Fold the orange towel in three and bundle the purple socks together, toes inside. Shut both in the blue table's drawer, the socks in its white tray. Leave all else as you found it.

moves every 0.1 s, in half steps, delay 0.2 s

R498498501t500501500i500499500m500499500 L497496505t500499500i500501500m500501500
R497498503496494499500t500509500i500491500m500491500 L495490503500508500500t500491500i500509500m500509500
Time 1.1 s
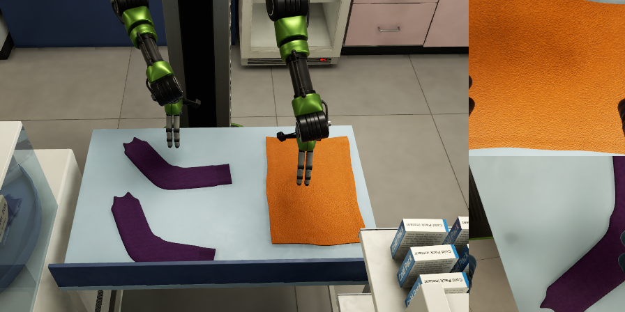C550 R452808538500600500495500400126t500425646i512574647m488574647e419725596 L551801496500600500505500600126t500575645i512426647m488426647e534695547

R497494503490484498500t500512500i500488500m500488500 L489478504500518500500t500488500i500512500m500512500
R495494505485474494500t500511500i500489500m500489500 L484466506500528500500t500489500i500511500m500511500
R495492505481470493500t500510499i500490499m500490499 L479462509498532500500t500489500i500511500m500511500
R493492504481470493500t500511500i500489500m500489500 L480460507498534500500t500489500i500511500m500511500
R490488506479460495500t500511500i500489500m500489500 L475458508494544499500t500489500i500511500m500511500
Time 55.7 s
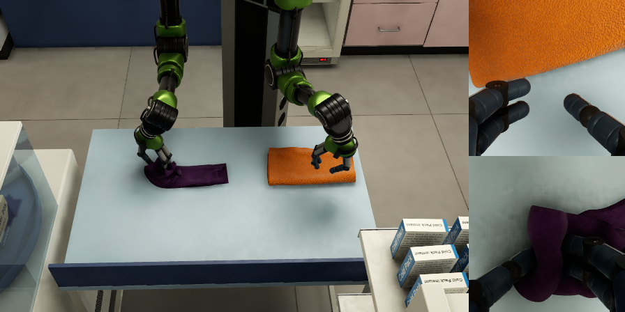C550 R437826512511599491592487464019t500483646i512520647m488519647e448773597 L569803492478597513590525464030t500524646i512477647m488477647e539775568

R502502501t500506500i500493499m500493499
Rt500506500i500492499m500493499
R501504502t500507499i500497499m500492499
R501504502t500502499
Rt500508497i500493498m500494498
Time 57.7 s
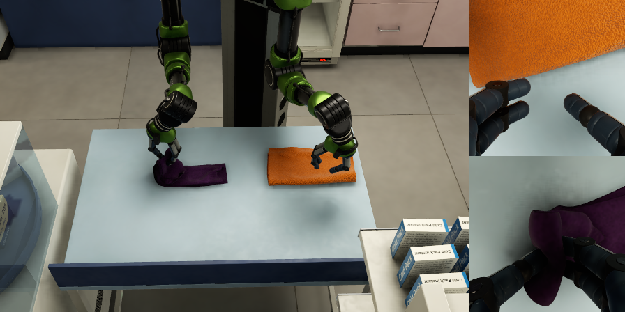C550 R448812510499600491598499480003t500493644i512513646m488513647e451773595 L569803492478597513590525464030t500524646i512477647m488477647e539775568

R574456490501464527500
R578482489507468525500
R580512489513472525500
R582538488515474525500
R580554491517474524500
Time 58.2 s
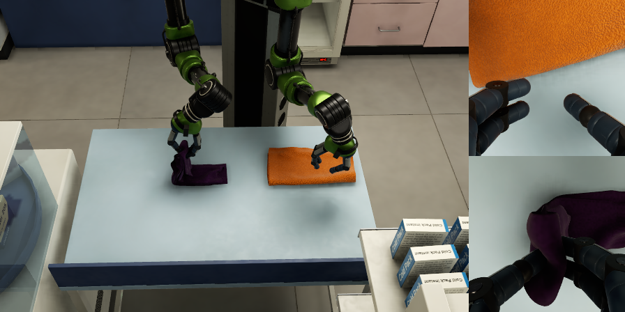C550 R464805507482598491598518506003t500493644i512513646m488513647e458771591 L569803492478597513590525464030t500524646i512477647m488477647e539775568

R578564491515472525500
R572560491513472524500
R568554492512472520500
R552538494508478514500
R531522498
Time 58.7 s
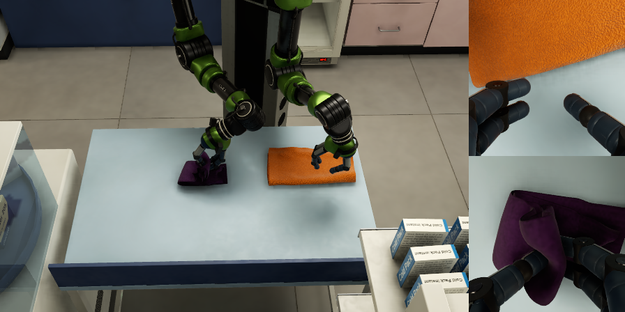C550 R481818504464593498589535530002t500493644i512512646m488512647e469767583 L569803492478597513590525464030t500524646i512477647m488477647e539775568

hold
R502500501500498500500
hold
hold
hold
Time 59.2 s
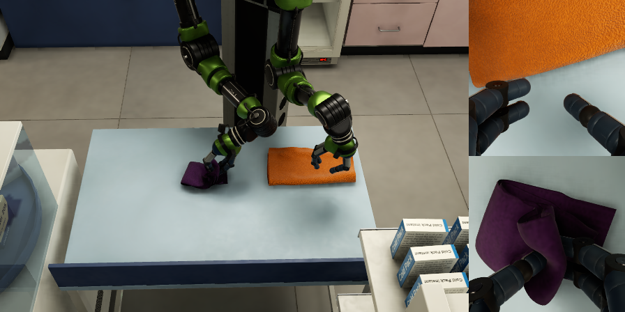C550 R484820503462593497587536534002t500493644i512512646m488512647e472765581 L569803492478597513590525464030t500524646i512477647m488477647e539775568

R502496501t500521488i500482492m500481491
R505494503499500498500t500504496i500497497m500496496
R511492503500500494500t500480501i500515500m500515500
R520494505501500487500t500473502i500523501m500523500
R528494505501500481500t500469502i500524501m500525501
R537494507501500475500t500483500i500514500m500514500
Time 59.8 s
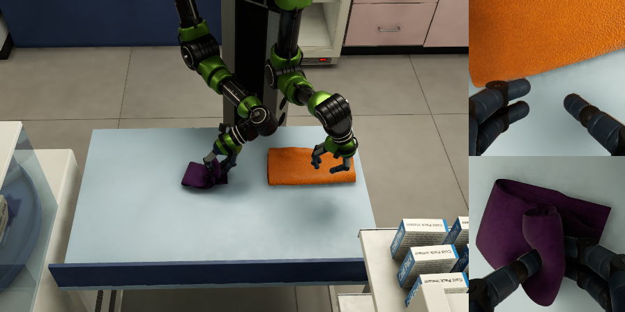C550 R486819503467594498588532534038t500473646i512528647m488528647e472765582 L569803492478597513590525464030t500524646i512477647m488477647e539775568

R541490507503500472500t500494500i500505500m500505500
R543482507503500472500
R535464507501500475500t500501500m500499500
R521450509501500481500i500499500
R490444517502500485500
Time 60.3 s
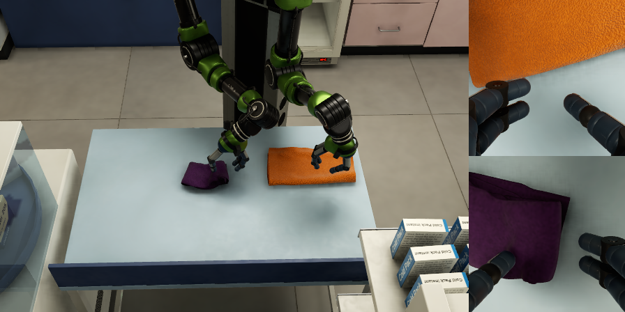C550 R495816504483599499592516535057t500462646i512537647m488537647e471765582 L569803492478597513590525464030t500524646i512477647m488477647e539775568

R456448529501500489500
R415460546
R387474557501502496500 L496498501
R369484567 L489498499
R361488569501502498500 L479498491498498499500
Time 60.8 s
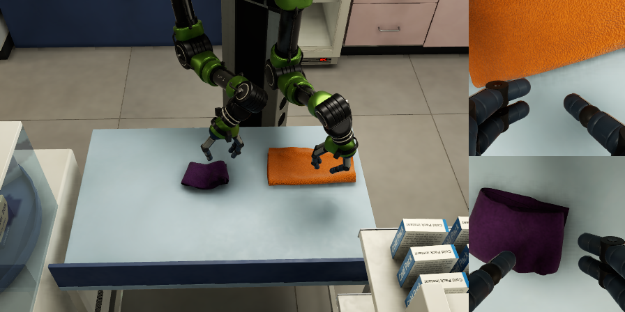C550 R485807511492600499593508535056t500463646i512536647m488536647e463770590 L569803492478597513590525464030t500524646i512477647m488477647e539775568

R361488569499502498500 L457500479494496500500
R361490569499502498500 L435502468487492499500
R362490571499502498500 L418502458485492498500
R360490571 L406502453483490498500
R362488571501500498500 L402502450483490498500
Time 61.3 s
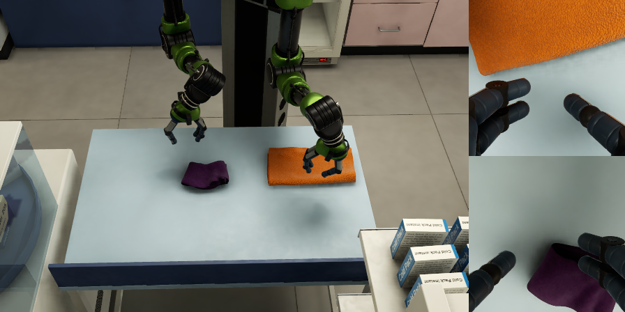C550 R455804525495600499594505533056t500463646i512536647m488536647e450775610 L559803487479597507591522466030t500524646i512477647m488477647e540774569

R361488569 L400502450481490499500
R361488569499502498500 L399502457481490499500
R361490569 L396502466482490501500
R361490569500502500500 L393502479482490501500
R361490569500500500500 L390502492480490501500
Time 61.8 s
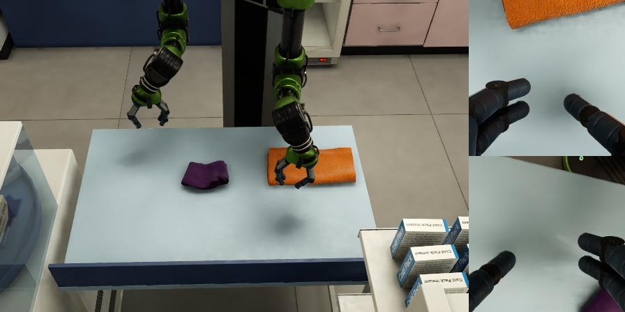C550 R423802542498600500595502532056t500463646i512536647m488536647e448774628 L534804476481598492594516471030t500524646i512477647m488477647e543775566

R361490569499500498500 L389504503480490501500
R361490569499502498500 L387504510480490501500
R361488569 L387504510480490501500
R368490565502502499500 L393504510482490501500
R405492546 L425502508486492502500
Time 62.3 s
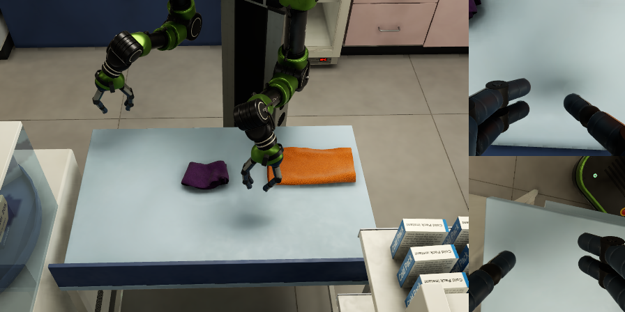C550 R396800556500600499595500532056t500463646i512536647m488536647e456774630 L513805477482596477596513476030t500524646i512477647m488477647e546775566

L462500504
R484498509 L488498501
hold
hold
hold
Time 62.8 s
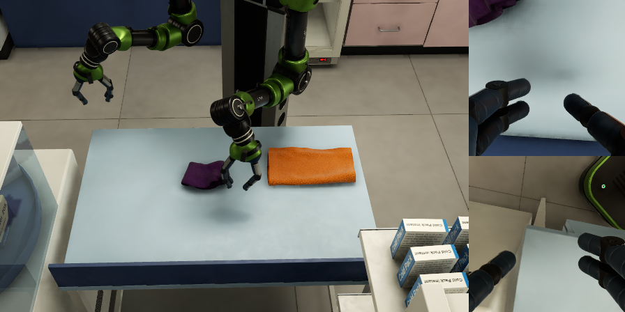C550 R384799562500600500595500531056t500463646i512536647m488536647e456774625 L503805477482594471597512479030t500524646i512477647m488477647e546775564

hold
hold
R500500500
hold
hold
hold
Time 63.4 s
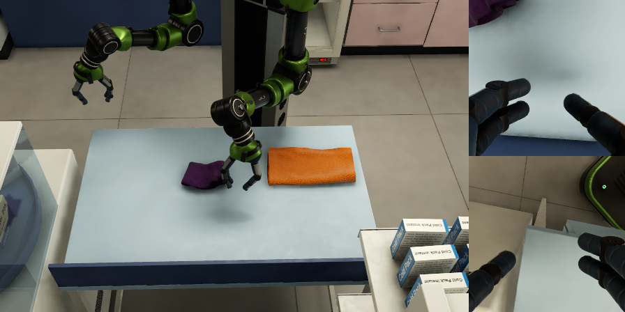C550 R384799561500600500595500531056t500463646i512536647m488536647e456774625 L503805477482594471597512478030t500524646i512477647m488477647e546775564

B495499506
B487496516
B478493528
R504496507498500500500 B469490539
B460487549
B454484558
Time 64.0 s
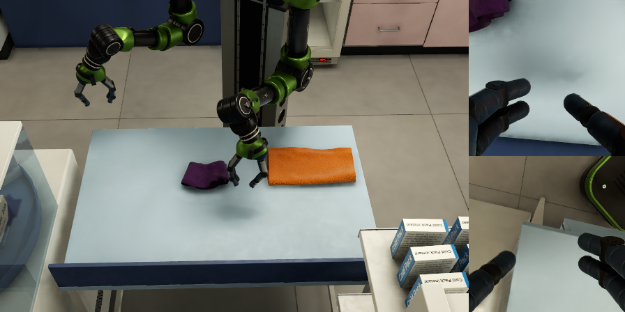C550 R389799560500600501593500537056t500463646i512536647m488536647e457774630 L512805483484594470598512484030t500524646i512477647m488477647e551775576

B449482565
B444481571
B441479575
B439478578
B438478579
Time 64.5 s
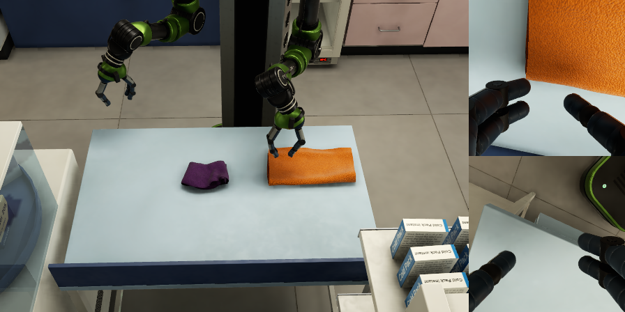C550 R409799563500600500580500560056t500463646i512536647m488536647e457774647 L548805522492594467599512511030t500524646i512477647m488477647e561775617

B439478578
B442479575
B445480570
B450483563
B456485555
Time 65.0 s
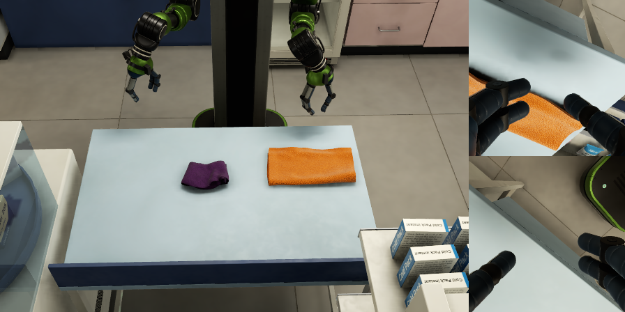C550 R429799572500600500560500580056t500463646i512536647m488536647e451774665 L574805571502594466592512538030t500524646i512477647m488477647e560775666

B464488546
L501502498 B471491536
B480494525
B489497514
hold
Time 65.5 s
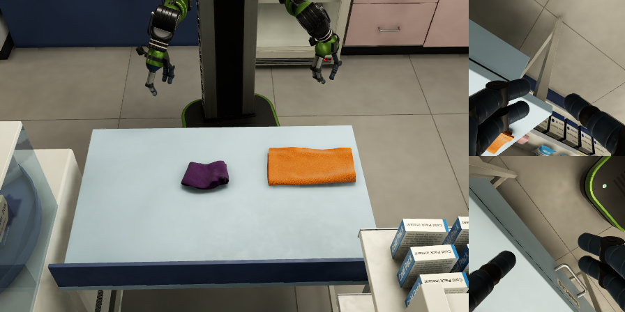C550 R438799579500600500546500589056t500463646i512536647m488536647e446774675 L582805602507594466585512552030t500524646i512477647m488477647e553775693

hold
hold
hold
hold
hold
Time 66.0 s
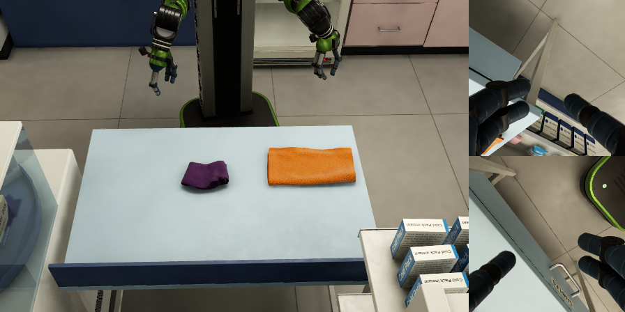C550 R439799579500600500546500589056t500463646i512536647m488536647e445774675 L583805602508594467584512553030t500524646i512477647m488477647e552775694

L455516502490488506500t500507500i500493500m500493500
L410534500479476513500
L376550499473468519500t500506500m500494500
L367552503471464523500i500497500
L366552502470464524500
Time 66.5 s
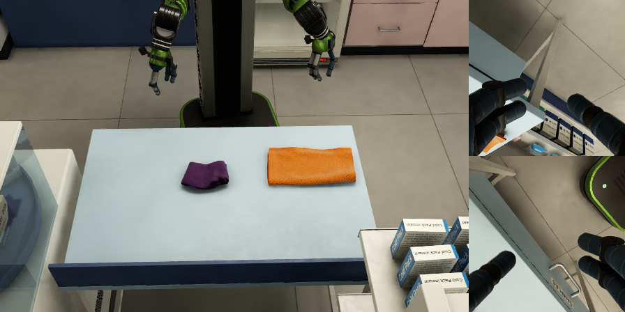C550 R439799579500600500546500589056t500463646i512536647m488536647e445774675 L574809602507592461579519558041t500530646i512471647m488472647e553774699

L366552502471466527500
L365554499472468530500
L366554498472468530500
L370552493473470531500
L376550487474472529500
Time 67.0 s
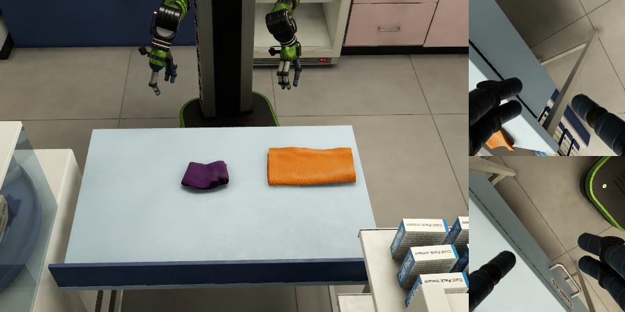C550 R439799579500600500546500589056t500463646i512536647m488536647e445774675 L542821602503581442554548569044t500531646i512470647m488470647e559774703

L383548475477474528500
L388546467478476527500
L391544461479478525500
L392544460479478525500
L393544458481478526500
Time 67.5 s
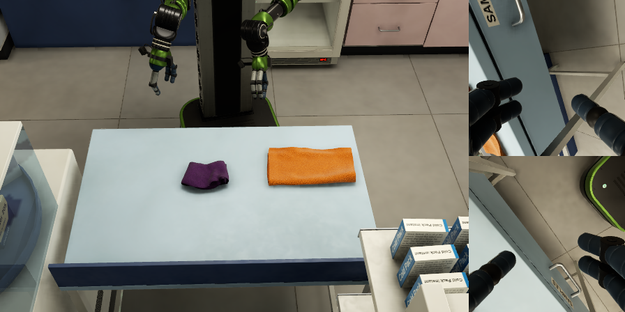C550 R439799579500600500546500589056t500463646i512536647m488536647e445774675 L517831596502570429529568568044t500531646i512470647m488470647e559775696

L393544458480480528500
L393544458480480528500
L398542461481482526500
L428528473486488520500
L461514487
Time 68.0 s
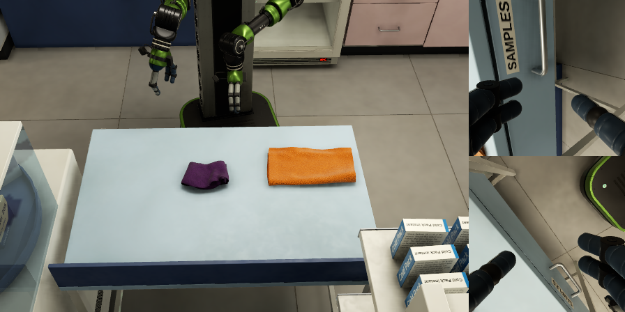C550 R439799579500600500546500589056t500463646i512536647m488536647e445774675 L496840588502561420507579561044t500531646i512470647m488470647e549775684

hold
hold
hold
hold
hold
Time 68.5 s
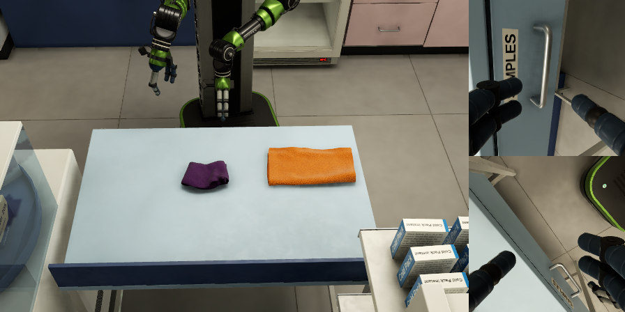C550 R439799579500600500546500589056t500463646i512536647m488536647e445774675 L489842586501557418499582557044t500531646i512470647m488470647e547775681

L502516476t500495500i500504500m500505500
L505534450i500505500
L506546432t500495500i500505500m500505500
L504546431t500495500i500505500m500505500
L503540442t500495500i500505500m500505500
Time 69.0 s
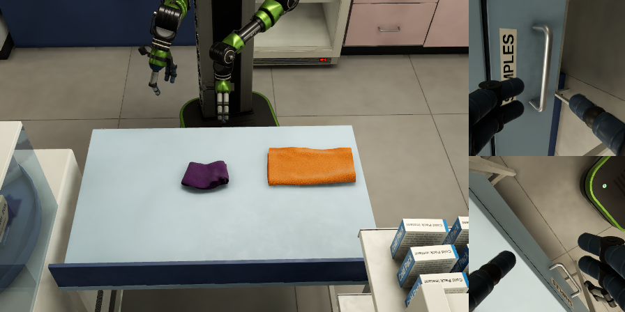C550 R439799579500600500546500589056t500463646i512536647m488536647e445774675 L489846580501557418499582557037t500527646i512473647m488474647e543774676

L503532454t500495500i500505500m500505500
L503522470t500495500i500505500m500505500
L501512482t500495500i500505500m500505500
L502506492t500495500i500505500m500505500
Lt500495500i500505500m500505500
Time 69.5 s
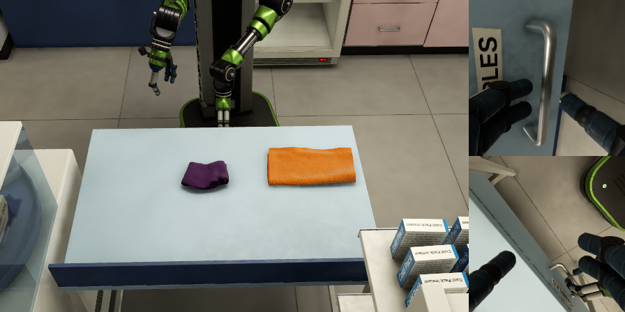C550 R439799579500600500546500589056t500463646i512536647m488536647e445774675 L490854569501557418499582557022t500520646i512480647m488481647e537771667

L502500501t500495500i500505500m500505500
Lt500495500i500505500m500505500
Lt500495500i500505500m500506500
Lt500495500i500506500m500506500
Lt500495500i500501500m500501500
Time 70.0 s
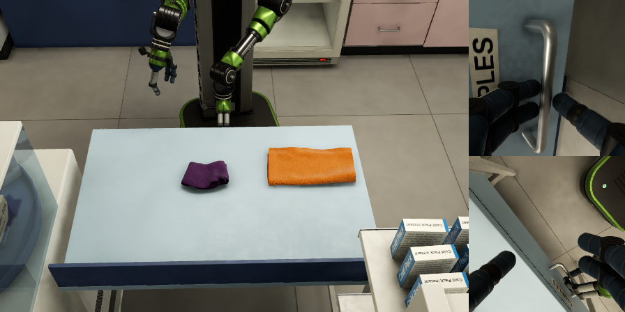C550 R439799579500600500546500589056t500463646i512536647m488536647e445774675 L490854568501557418499582557007t500512646i512487647m488488647e537771666

Lt500495498i500505498m500505498
Lt500485492i500513494m500513494
Lt500477486i500521490m500521489
Lt500476484i500522488m500523488
Lt500476486i500522489
L499492518
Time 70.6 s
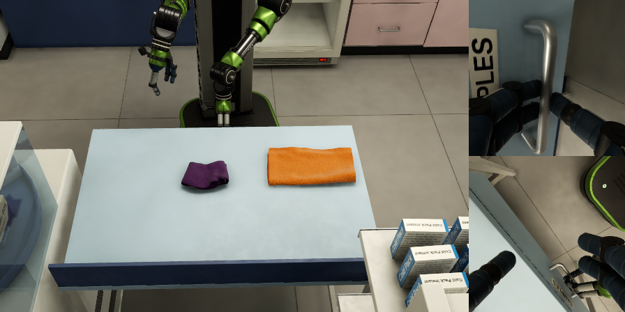C550 R439799579500600500546500589056t500463646i512536647m488536647e445774675 L490855568501557418499582557000t500507644i512490647m488491646e537771666

L499490543t500479487i500517491m500518491
L497490570
L497490595
L496490613
L495492626
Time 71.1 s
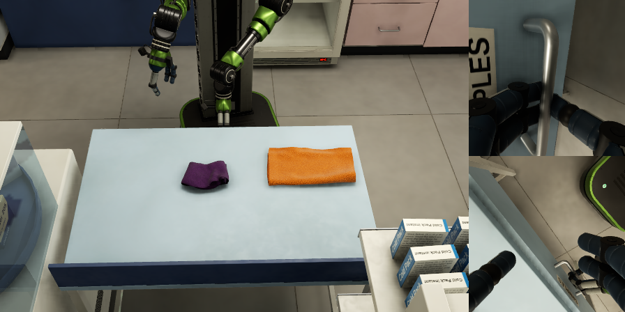C550 R439799579500600500546500589056t500463646i512536647m488536647e445774675 L490855574501558418499582558000t500505643i512495645m488496645e540773672

L496492633497500501500
L497494636496500500500
L497494636
L497496636496500500500
L497498636495498502500
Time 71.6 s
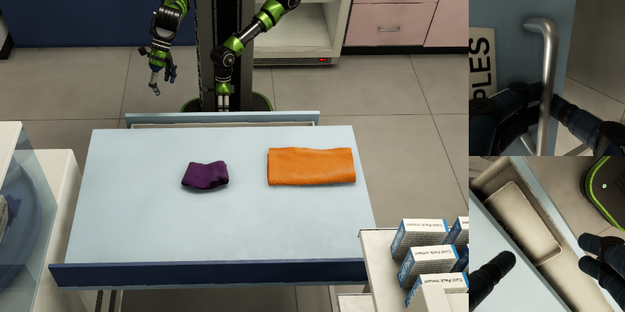C550 R439799579500600500546500589056t500463646i512536647m488536647e445774675 L489856599502557418499582557000t500505643i512495645m488496645e551775686

L497500636
L496500633
L497500627
L498498614
L498500598
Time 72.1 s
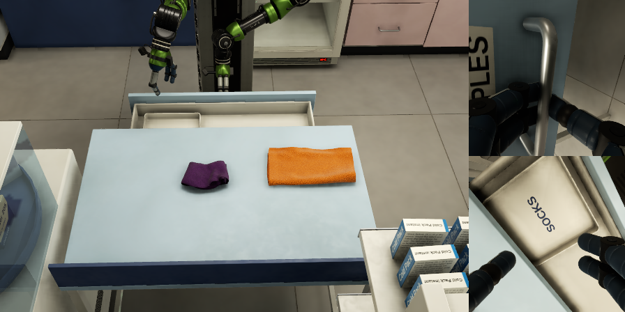C550 R439799579500600500546500589056t500463646i512536647m488536647e445774675 L488856629502554416498584554000t500503642i512495644m488496645e562775690

L498498572
L500498544
hold
hold
hold
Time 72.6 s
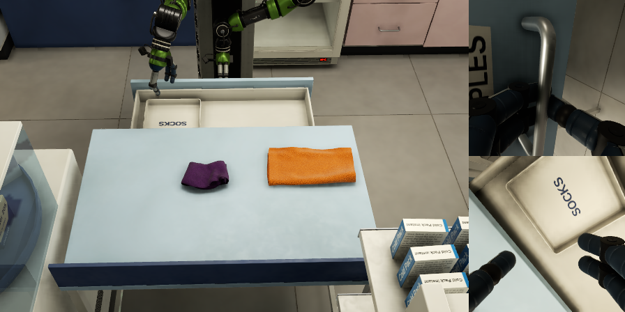C550 R439799579500600500546500589056t500463646i512536647m488536647e445774675 L488856641502554416498584554000t500502641i512496644m488496645e565774689

L501498503
hold
L501498503t500483490
hold
L501500503
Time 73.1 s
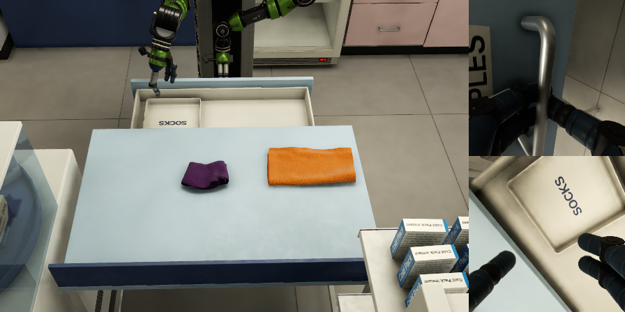C550 R439799579500600500546500589056t500463646i512536647m488536647e445774675 L488857641502555416498584555000t500501641i512496644m488497644e564774689

hold
L501498503i500515493
Li500514493
L501500503t500485490m500514492
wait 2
Li500513493
Lt500486490m500513493
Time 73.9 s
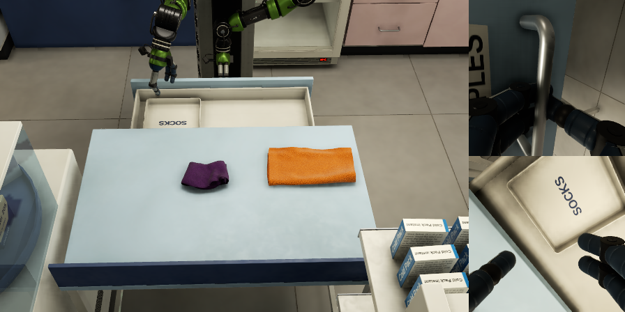C550 R439799579500600500546500589056t500463646i512536647m488536647e445774675 L488857641502554416498584554000t500500641i512496644m488497644e564774689

R507500488500498500500t500493500i500508500m500507500 L500496504t500497497i500504498m500503498
R523502460500492500500t500484500i500516500m500516500 L501494507t500508503i500495502m500494502
R537504431500488500500t500477500i500523500m500523500 L499490513t500518504i500485503m500485503
R545504415500484500500t500475500i500522500m500522500 L499484518503500499500t500525503i500480502m500480502
R548504410500484500500t500479500i500523499m500523499 L501476523504500500500t500526502i500474501m500475501
R549506408498484499500t500488500m500516499 L502464529507502499500t500517501i500483500m500483500
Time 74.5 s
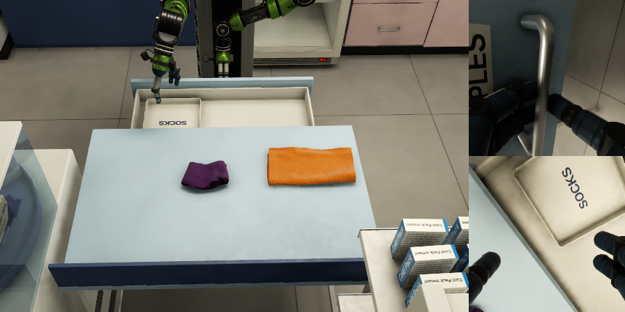C550 R444800569500600500540500592101t500440646i512558647m488558647e445775665 L488856643502555416499584555014t500516644i512484646m488485647e565774689

R547506409498484499500t500492499i500509499 L506454531511504497500i500491500
R547504409498484499500 L513448526514508492500i500498500m500497500
R547504412498482499500 L522444517520512486500t500500501
R548504410498482499500 L532442504522516481500
R547506412498484499500 L539440497524520477500t500499500
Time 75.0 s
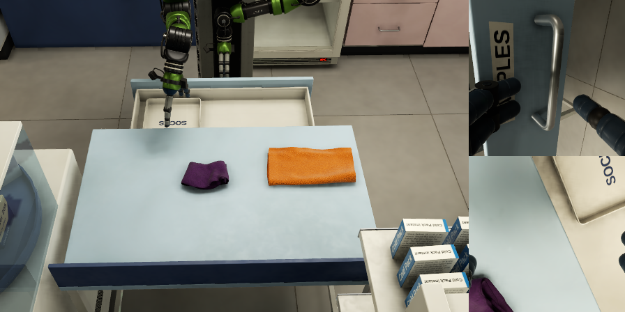C550 R454802547500600500527500596126t500425645i512574646m488574646e448774647 L491845648501563423506577563047t500533645i512468647m488468647e571773689

R546504411498484499500 L542440491525522475500t500499500i500501500m500501500
R546504411498484499500 L544440491525524475500
R547504409497484501500 L543440490525526475500
R547506412497484501500 L546442487523528479500
R545508415498484499500 L548442484521528482500
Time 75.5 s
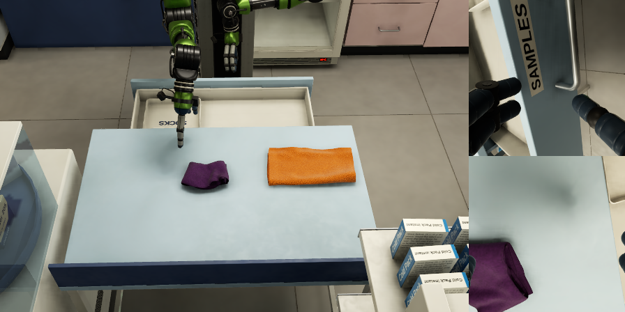C550 R464803527500600500516500599126t500425645i512574646m488574646e452769629 L500833646500577436531561573045t500532646i512469647m488469647e576772694

R544512419498484499500 L558446475517532487500
R541518424498486499500 L570450461508538491500
R539524428498486499500 L581456447500544491500
R538526429498488499500 L591460437496548486500
R532522440498490499500 L596462428497552477500
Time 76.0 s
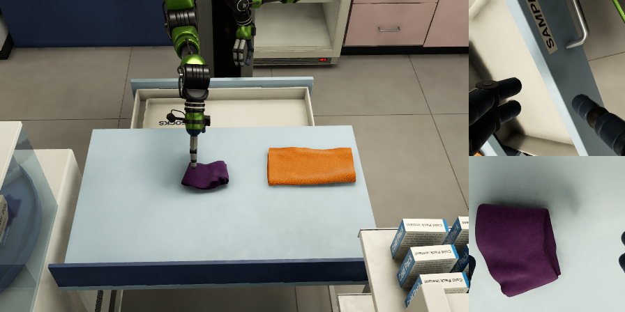C550 R472807511500600501505499600126t500425645i512574646m488574646e456760613 L512823639492583444553551568045t500532646i512469647m488469647e580770704

R520514461498492499500 L598462424500552468500
R509508480 L597462422507550460500
L597460422513546457500
L583466434514538462500
L553478459510522474500
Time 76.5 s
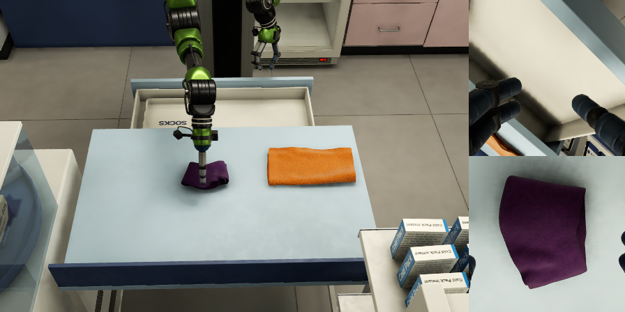C550 R476810502500600500500500600126t500425645i512574646m488574646e458754605 L532815623489586451583535543045t500532646i512469647m488469647e571769714

L524490482505510487500
hold
hold
hold
hold
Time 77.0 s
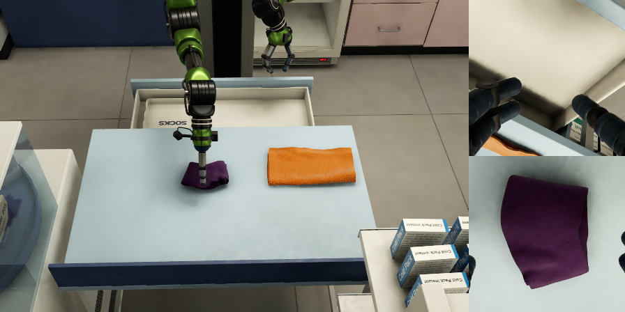C550 R476810502500600500500500600126t500425645i512574646m488574646e458754605 L539812618494590456590523536045t500532646i512469647m488469647e566771712

hold
hold
R498496503
hold
hold
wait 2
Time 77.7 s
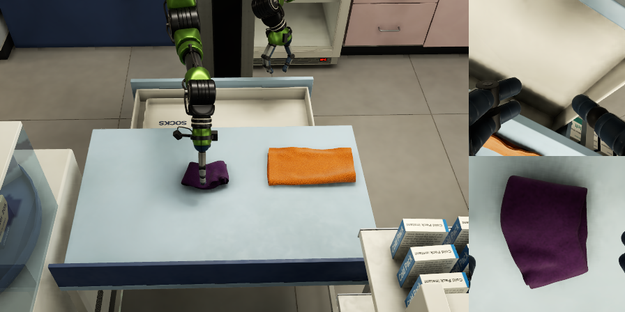C550 R476810503500600500500500600126t500425645i512574646m488574646e458754605 L539812618495590456591523536045t500532646i512469647m488469647e566771712

R500526500
R501554498499500502500
R501570498
R501566498
R500560500
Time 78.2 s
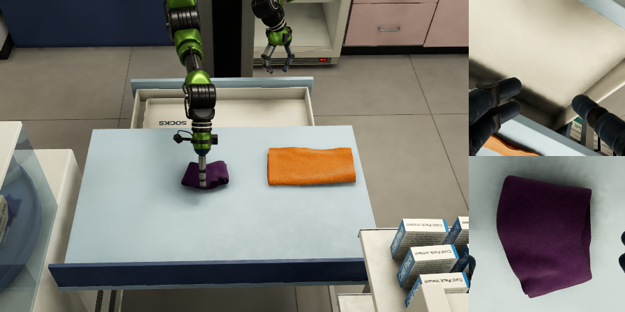C550 R476819502500600500500500600126t500425645i512574646m488574646e458754604 L539812618495590456591523536045t500532646i512469647m488469647e566771712

R499552502500500500500
R499536502
R499516502
hold
hold
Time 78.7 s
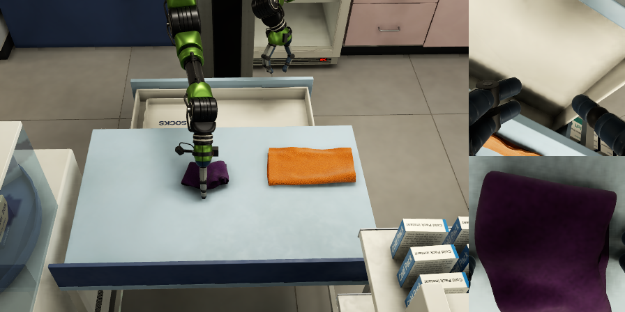C550 R476827502500600500500500600126t500425645i512574646m488574646e459752602 L539812617495590456591523536045t500532646i512469647m488469647e566771712

Rt500505500i500495500m500495500
Rt500513500i500487500m500487500
Rt500513500i500488500
Rt500512500i500488500m500488500
Rt500512500i500487500m500487500
Rt500512500i500487500m500487500
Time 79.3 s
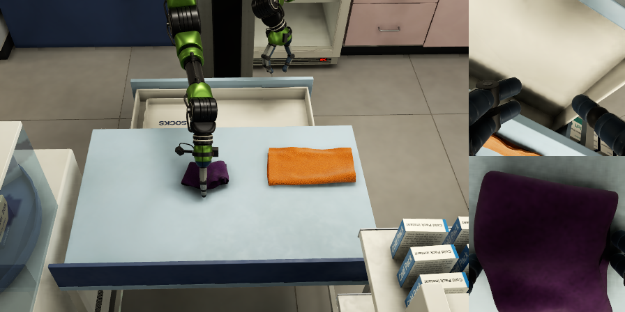C550 R476827502500600500500500600108t500437645i512562646m488563646e459752602 L539812618495590456591523536045t500532646i512469647m488469647e566771712

Rt500512500i500487500m500487500
Rt500512500i500487500m500487500
Rt500512500i500487500m500487500
Rt500512500i500487501m500487501
Rt500512500i500488501m500488501
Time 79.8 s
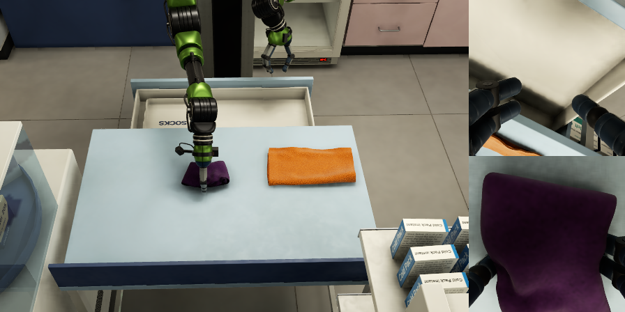C550 R476827502500600501500499600070t500457645i512544646m488544646e459751602 L539812618495590456591523536045t500532646i512469647m488469647e566771712

Rt500512500i500488500m500488500
Rt500512500i500488500m500488500
Rt500512500i500488500m500488500
Rt500512500i500488500m500488500
Rt500511500i500488500m500488500
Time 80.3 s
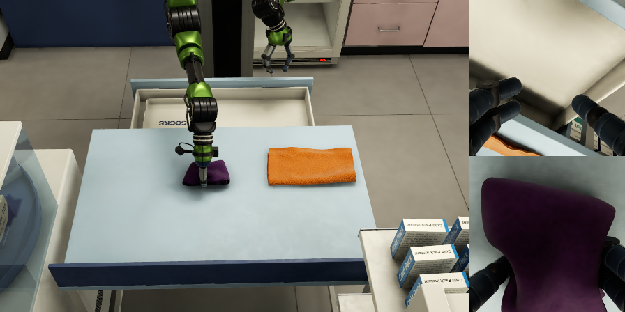C550 R476827502500600500500500600040t500472646i512529647m488530647e459752602 L539812618495590456590523536045t500532646i512469647m488469647e566771712

Rt500506500i500494500m500489500
Rt500505500i500494500m500494500
Rt500506498i500496499m500496499
Rt500515494i500488496m500490496
Rt500521491i500484494m500484494
